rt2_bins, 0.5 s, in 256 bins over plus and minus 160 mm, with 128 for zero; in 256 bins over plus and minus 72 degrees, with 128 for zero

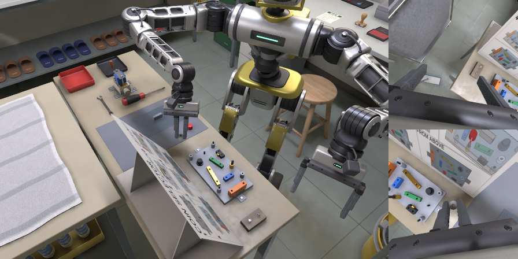R 452 -147 88, 39 16 -91, 37 -93 0, 17. L 551 299 181, 47 -5 -88, -11 -99 0, 110. Base. Camera 1008 202 803, -61 -33 -73, -47 88 0

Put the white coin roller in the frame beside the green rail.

0 112 186 101 128 128 128 254 128 128 128 128 128 128 0 128 128 128
